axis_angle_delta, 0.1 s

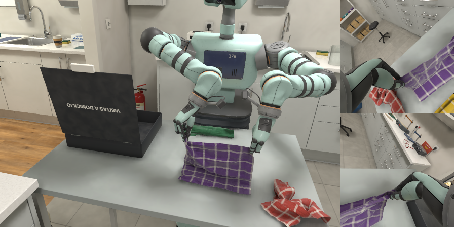R 578 -104 160, 3 7 -100, 52 -85 -5, 0, tips 13 35 106, 15 43 106, 6 37 54. L 601 108 160, -30 -11 -95, -95 8 30, 0, tips 12 -32 105, 14 -45 106, 5 -37 54. Base. Camera 1310 -9 598, -89 -18 -43, -20 98 1

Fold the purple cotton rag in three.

right position: 1.4 -0.1 -0.9; thumb: 0.1 1.2 -0.4; index: 0.0 -0.8 -0.4; middle: 0.0 0.0 0.0
left position: 1.4 -0.2 -0.9; rotation: -0.67 0.74 -0.05 0.2; gripper: 0.0; thumb: 0.1 -1.2 -0.4; index: 0.2 1.1 -0.4; middle: 0.0 0.0 0.0
base: 0.0 0.0 0.0
